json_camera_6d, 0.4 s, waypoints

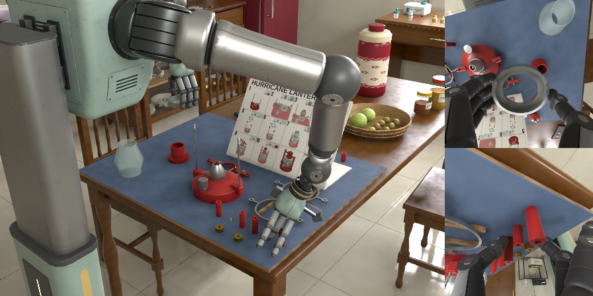R 131 228 1380, -47 74 48, -20 44 -88, 33, tips 0 -26 145, 23 101 131, 0 25 146, -23 103 129. L -134 -164 1636, 3 89 45, -54 -36 76, 87, tips 0 56 145, 23 -45 146, 0 -49 146, -23 -45 146. Base. Camera 863, -3 -90 -44
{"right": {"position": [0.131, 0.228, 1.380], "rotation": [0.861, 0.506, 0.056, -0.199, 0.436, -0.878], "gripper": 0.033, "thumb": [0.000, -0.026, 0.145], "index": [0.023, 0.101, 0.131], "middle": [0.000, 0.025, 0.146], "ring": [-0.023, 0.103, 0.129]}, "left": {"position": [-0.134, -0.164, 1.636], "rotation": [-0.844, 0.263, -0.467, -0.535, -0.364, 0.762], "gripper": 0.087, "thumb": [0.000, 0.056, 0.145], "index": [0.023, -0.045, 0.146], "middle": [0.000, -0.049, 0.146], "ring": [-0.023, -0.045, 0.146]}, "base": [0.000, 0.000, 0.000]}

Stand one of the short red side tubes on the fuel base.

{"right": {"position": [0.132, 0.228, 1.380], "rotation": [0.861, 0.506, 0.056, -0.199, 0.437, -0.877], "gripper": 0.033, "thumb": [0.000, -0.027, 0.144], "index": [0.023, 0.104, 0.128], "middle": [0.000, 0.025, 0.147], "ring": [-0.023, 0.103, 0.129]}, "left": {"position": [-0.036, -0.099, 1.535], "rotation": [-0.936, 0.183, -0.301, -0.351, -0.409, 0.842], "gripper": 0.072, "thumb": [0.000, 0.053, 0.145], "index": [0.023, -0.045, 0.146], "middle": [0.000, -0.045, 0.146], "ring": [-0.023, -0.045, 0.146]}, "base": [0.000, 0.000, 0.000]}
